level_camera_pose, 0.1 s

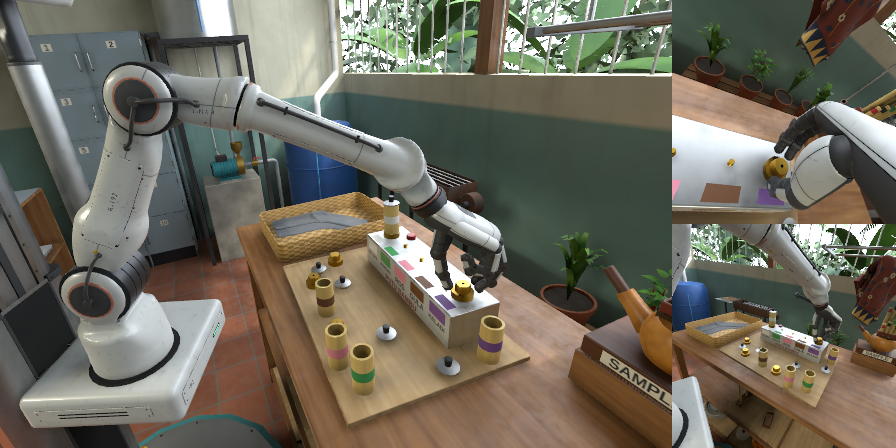R 231 433 623, 0 100 -1, 100 0 -2, 39, tips 21 36 177, 34 97 179, 9 97 178, -14 57 94, -30 55 85. Base. Camera 568, -3 42 91, 100 7 0
R558608406500600499600500498039t500500500i500500500m500500500r500500500l500500500 B500500500

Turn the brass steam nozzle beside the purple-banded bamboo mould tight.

R558608405500600500599500516039t499500500
